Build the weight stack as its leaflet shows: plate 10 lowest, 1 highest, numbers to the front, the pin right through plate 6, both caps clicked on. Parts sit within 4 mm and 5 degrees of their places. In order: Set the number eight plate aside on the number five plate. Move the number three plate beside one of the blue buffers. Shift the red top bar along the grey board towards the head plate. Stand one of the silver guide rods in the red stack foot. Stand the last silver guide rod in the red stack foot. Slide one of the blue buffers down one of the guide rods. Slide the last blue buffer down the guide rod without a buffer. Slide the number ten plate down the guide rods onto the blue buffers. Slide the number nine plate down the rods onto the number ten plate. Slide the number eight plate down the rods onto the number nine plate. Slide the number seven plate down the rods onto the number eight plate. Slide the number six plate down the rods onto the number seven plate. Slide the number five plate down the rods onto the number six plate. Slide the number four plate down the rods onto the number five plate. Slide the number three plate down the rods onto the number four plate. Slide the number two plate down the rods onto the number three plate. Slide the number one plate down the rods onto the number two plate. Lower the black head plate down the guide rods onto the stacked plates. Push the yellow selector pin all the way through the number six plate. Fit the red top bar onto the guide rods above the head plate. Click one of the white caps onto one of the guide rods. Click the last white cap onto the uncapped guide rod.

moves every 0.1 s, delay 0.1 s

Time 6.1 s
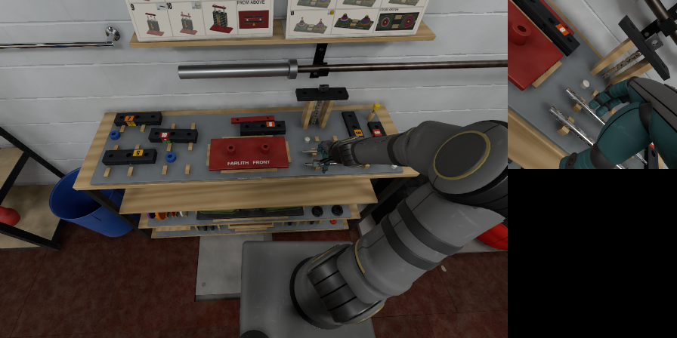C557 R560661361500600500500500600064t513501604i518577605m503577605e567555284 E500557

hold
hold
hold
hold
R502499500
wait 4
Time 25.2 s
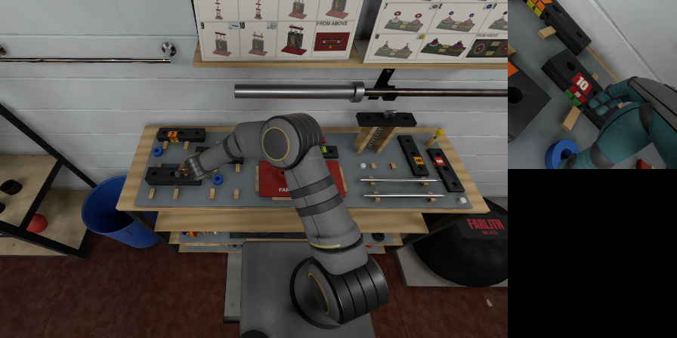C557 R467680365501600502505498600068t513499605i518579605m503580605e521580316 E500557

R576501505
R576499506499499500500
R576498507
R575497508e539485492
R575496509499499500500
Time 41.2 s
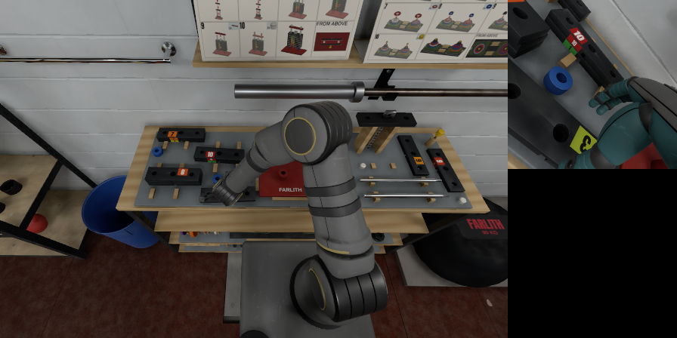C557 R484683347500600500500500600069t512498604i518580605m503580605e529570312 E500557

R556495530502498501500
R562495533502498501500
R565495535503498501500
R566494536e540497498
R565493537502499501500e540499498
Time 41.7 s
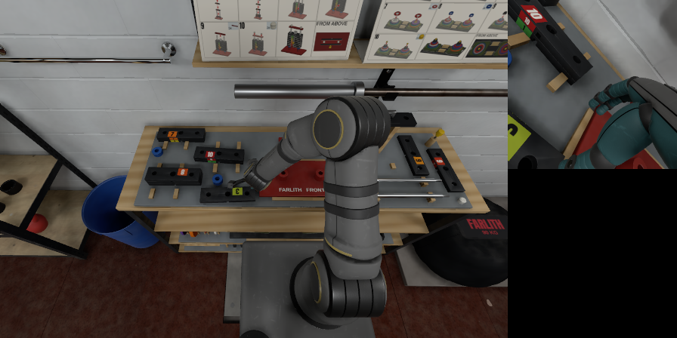C557 R504681359498600503498497600069t512498604i518580605m503580605e540566310 E500557

R564491539502499501500e537501497
R562490541501499500500e530502496
R561489543e524503497
R560487544499500499500e517504500
R559487546498500499500
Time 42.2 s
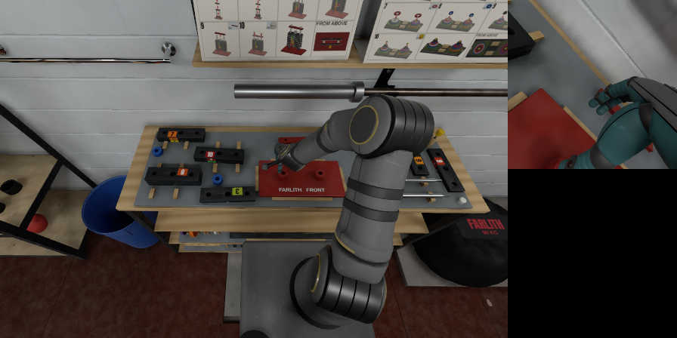C557 R528678375498600504497496600069t512498604i518580605m503580605e553566309 E500557

R557487546498500499500
R556488547498500499500
R552488544498500499500
R547489540
R538491533499500499500
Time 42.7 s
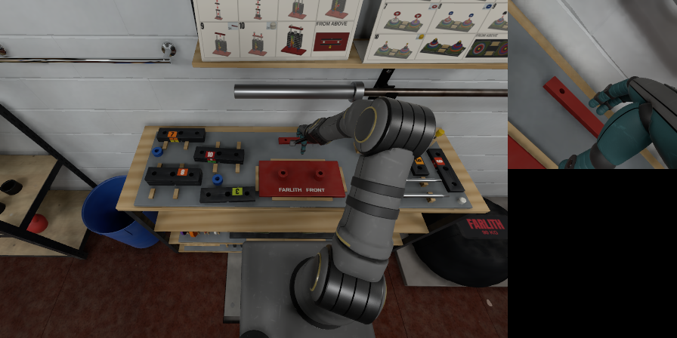C557 R548674391499600501496499600069t512498604i518580605m503580605e556570312 E500557

R530493525
R519496516
hold
hold
hold
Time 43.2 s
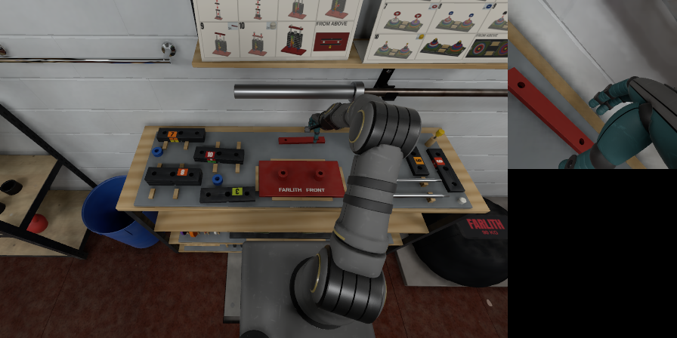C557 R561672402500600500496500600069t512498604i518580605m503580605e557575316 E500557

hold
hold
R497505504t500507501i499495500m500495500
R493513510t500513501i499489500m500489500
R489524517t500513500i500489500m500488500
R486531521t500503500i500499500m500499500
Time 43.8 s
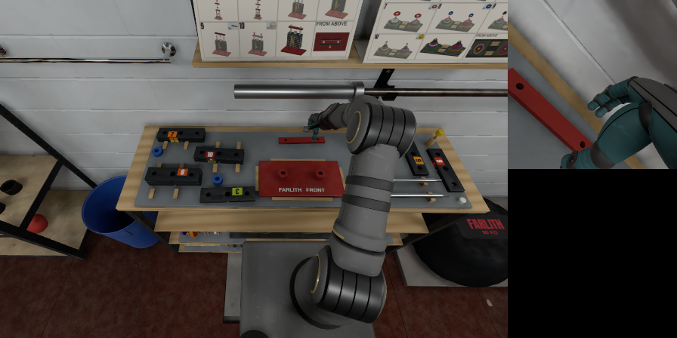C557 R560673404500600500496500600059t512504605i518575606m503576605e556577317 E500557

R486535521t501516498i500490499m500495499
R488536519t500501500i500497500m500497500
R492534513501501500500t501510498i500492499m500494499
R496531508t500495500i500501500m500498500
R498526503t500496500
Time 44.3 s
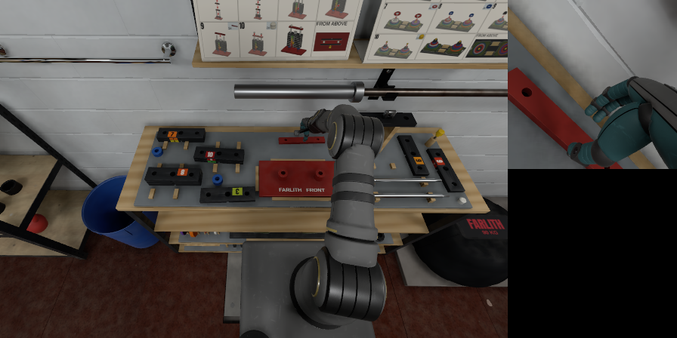C557 R555686411500600500497500600038t513516604i518565605m503567605e553590324 E500557

R500521501
R500513499
R501506500
R501502499
hold
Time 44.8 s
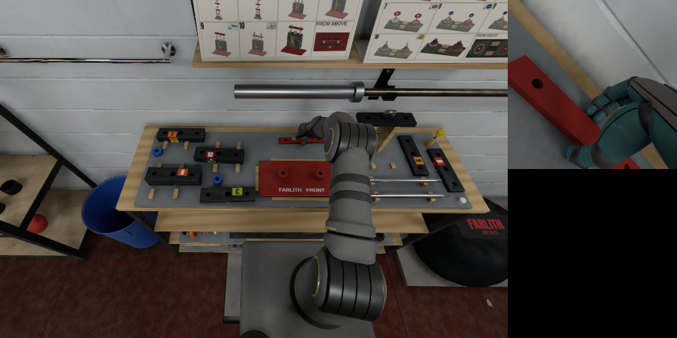C557 R554694412500600500497500600041t513512604i518566605m503566605e553596326 E500557

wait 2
Rt500503500i500497500m500498500
Rt500505500i500495500m500495500
R502500499
Rt500505500i500495500m500496500
Rt500504500i500495500m500496500
R501500500t500504500i500495500m500496500
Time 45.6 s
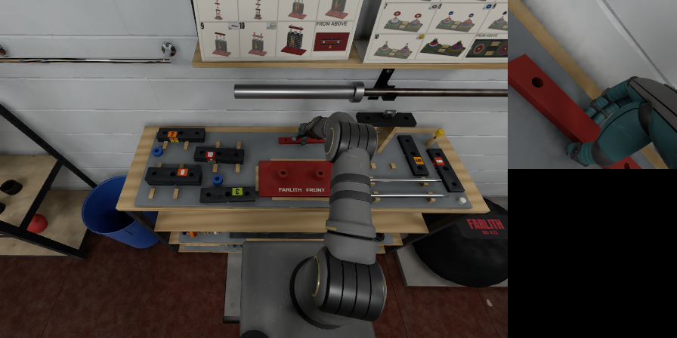C557 R555694412500600500497500600032t513516604i518560605m503561605e553596327 E500557

Rt500504500i500498500m500496500
Rt500504500i500501500m500500501
Rt500505500m500501500
Rt500507499i500494499m500497499
Rt502522493i499484495m500491497
Rt504535485i499475491m500486495
Rt504538482i499474489m501486494
Rt505538481i500474489m501485494
hold
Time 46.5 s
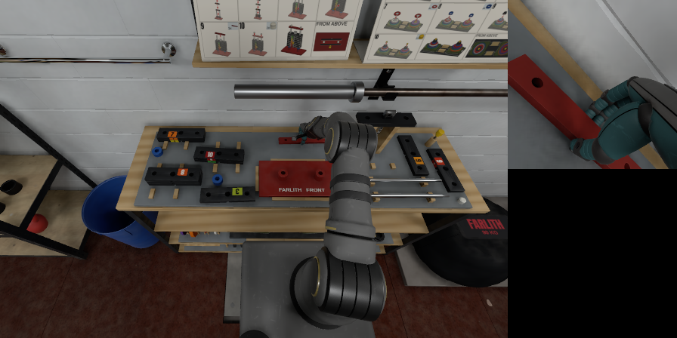C557 R555694412500600500497500600024t513521604i517557605m503557605e553596327 E500557

hold
hold
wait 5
R502496499
R502491499
R501485500
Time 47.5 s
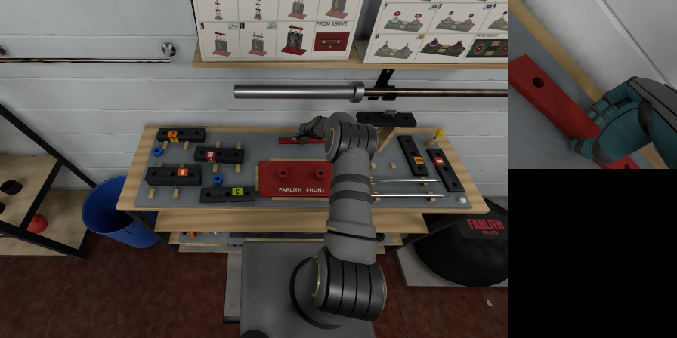C557 R555694412500600500497500600023t513521604i515557605m504557605e553596326 E500557

R501479500
R504475499501499500500
R510473498501498500500t502538482i502473489
R521475497501496500500
R531478497501495500500
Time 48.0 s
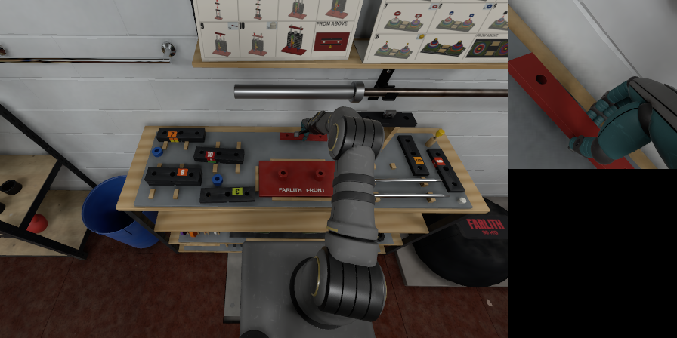C557 R556687412500600501496499600023t514521604i516557605m504557605e554592325 E500557

R541486496500493500500
R547492495500492500500
R548500495499491500500e531514494
R545505495498492500500
R536511495498493500500
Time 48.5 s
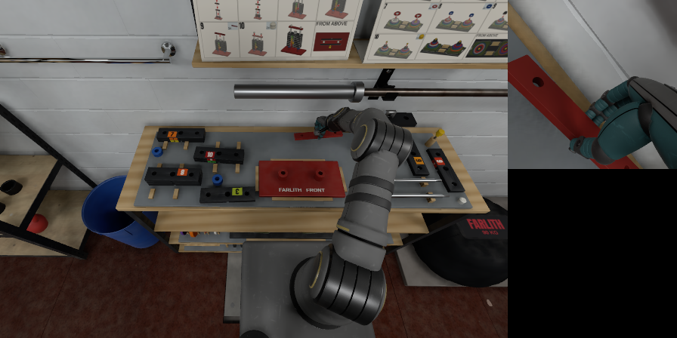C557 R572684411500600501486499599023t513521604i516557605m504557605e565592322 E500557

R527516496
R517518497499497500500
R509517498
R504516499
R501514499
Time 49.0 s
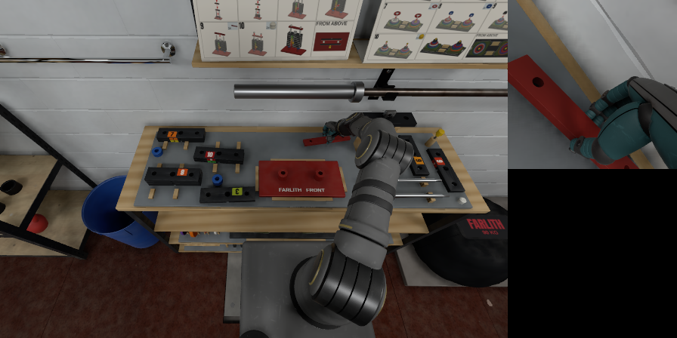C557 R580691410500600498481502598023t513521604i516557605m504557605e570600322 E500557

R500509499
Rt502538481i500474489
hold
hold
Ri496476490
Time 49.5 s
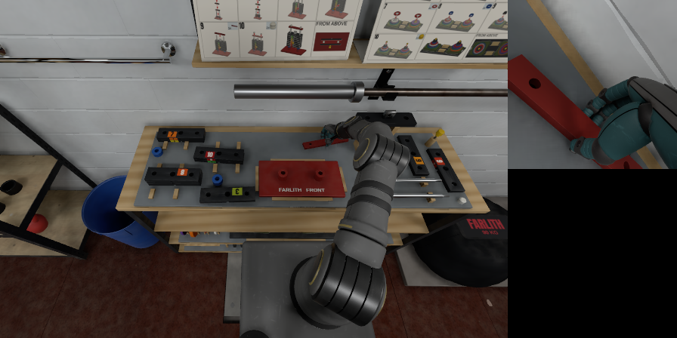C557 R580694410500600499481501598023t512520604i521556605m504557605e571604322 E500557

R501501499t503530489i496482494m499489496
Rt502511498i496494499m500496499
Rt504500500i495503500m500499500
Rt504499500i499503500m500501500
Rt504499500i500503500m500502500
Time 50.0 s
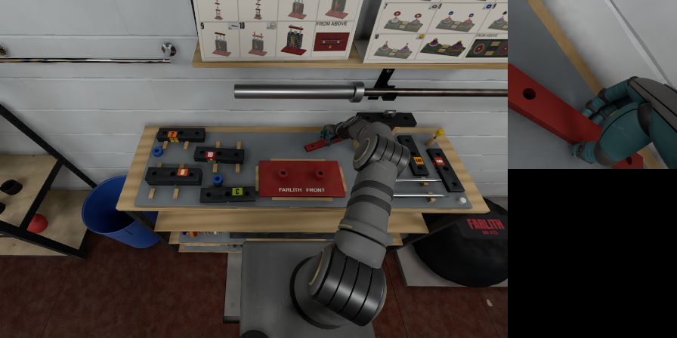C557 R580694410500600499481501598027t509518604i521556605m505558605e571604322 E500557

Rt503499500i500503500m500502500
Rt502495500i500507500m500506500
Rt502492500i498512500m500511500
Rt501494500i498513500m499512500
Rt500498500i497511500m499510500
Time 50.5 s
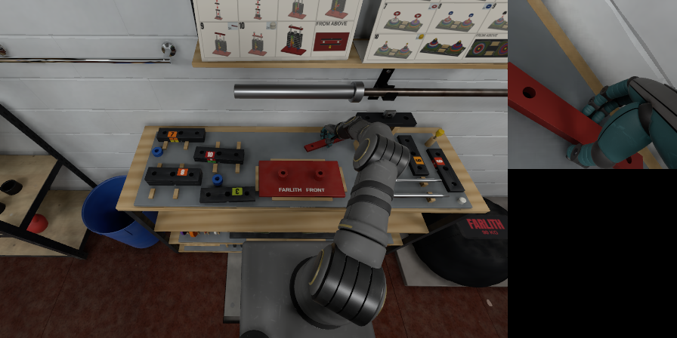C557 R581694410500600499481501598041t513512604i520564605m504566605e571604322 E500557

Ri496507500m499507500
Rt500501500i497503500m499504500
Rt500501500m499502500
Ri499499500m499500500
Ri499498500m500499501
Ri500497500m500498501
Ri500496500m500497501
Ri502496500
R501499498m500496500
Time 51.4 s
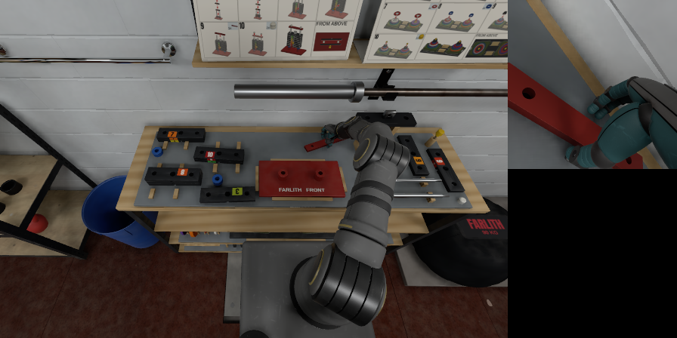C557 R581694410500600499481501598047t512512604i516570605m503573605e571604322 E500557

R501492498m500496500
R501483498m500495500
R501476497
R501475494
R502479486500501500500
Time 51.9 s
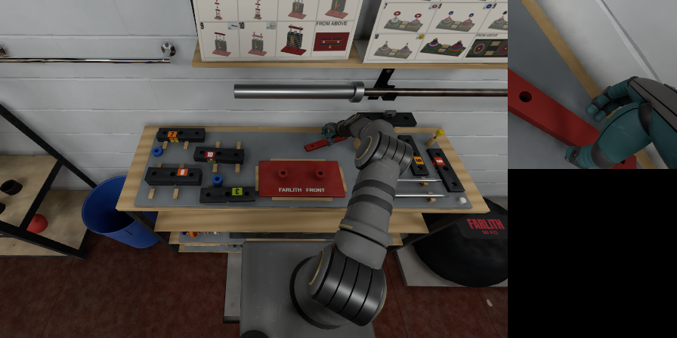C557 R581691410500600499481501598043t512512604i518567605m503568605e571600322 E500557

R503484477
R506488464500502500500
R508490453501503499500
R511491443501504499500
R515492437501504498500
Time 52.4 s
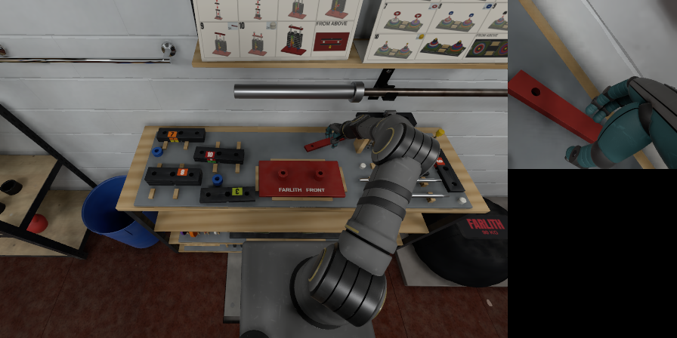C557 R582684400501600499483501598043t512512604i518567605m503567605e575588315 E500557

R520492434501505498500
R525493435501505499500
R532492438500506499500
R538492441500506500500
R545491446500506501500
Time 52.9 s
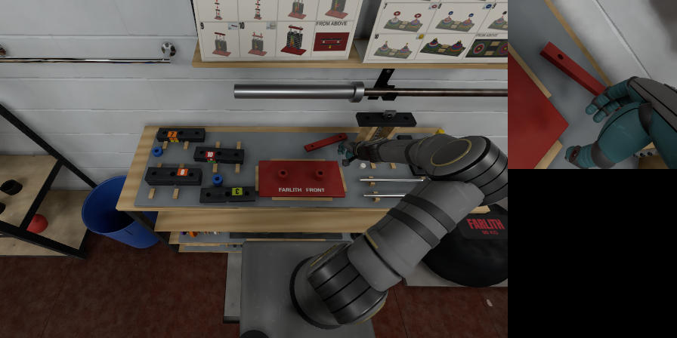C557 R589682379503600501489499599043t512512604i518567605m503567605e588578296 E500557

R549491449500506502500
R551490451499506502500
R550490452499506503500
R546490456
R540491460
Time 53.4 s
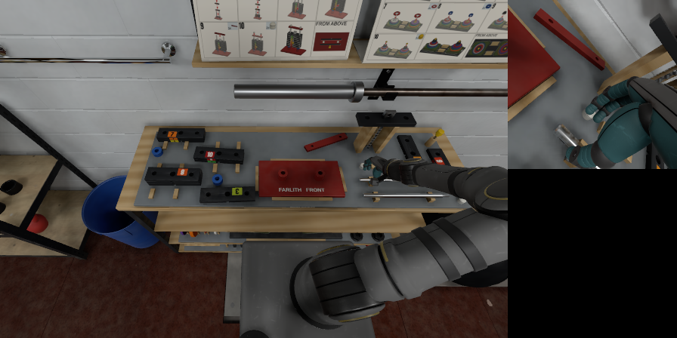C557 R608678356502600501498499600043t512512604i518567605m503567605e594575278 E500557

R533492467
R525493474e499496485
R516495483
hold
hold
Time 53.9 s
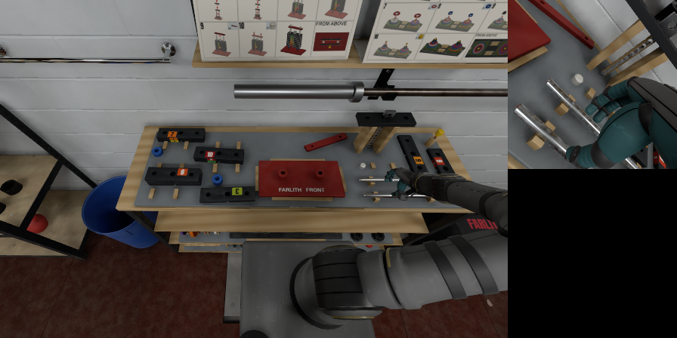C557 R620675344500600501500499600043t512512604i518567605m503567605e595573269 E500557

hold
R501500500
hold
R502500500t500502500i500497500m500497500
R509502500t500504500i500498500m501498500
R518505501500501500500t501517498i500490499m501494499
